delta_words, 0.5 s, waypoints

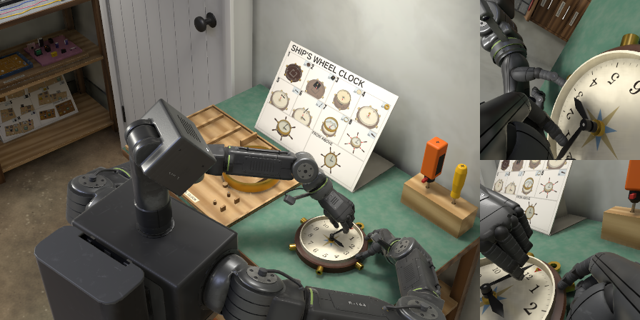R 308 1221 1160, -60 74 30, 44 -1 90, 39, tips 16 4 104, 15 76 106, 5 37 61, -8 34 54, -17 33 49. L 254 1210 1220, 26 95 20, -68 3 73, 8, tips 13 -25 105, 13 -54 105, 6 -37 62, -8 -34 55, -18 -33 50. Base. Camera 2054, 0 63 78, 100 1 0

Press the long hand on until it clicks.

R left 1 down 6 tipnear 1 open 1t496500500i498501500m500500500r500500501l500500500 L down 1 away 1 tipaway 0 open 1t500501500i500500500m500500499r500500499l500500500 B500500500
